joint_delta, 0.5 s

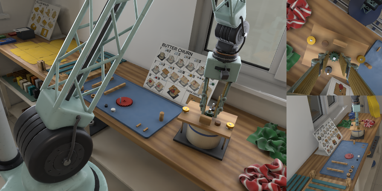R joints 11 29 119 0 32 145, 659 -124 171, 0 0 -100, -41 91 0, 38. Torso joints 167. Base. Camera -148 -395 716, 67 53 -53, 65 -76 7

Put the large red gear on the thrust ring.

R500500501499498501510 B500500500
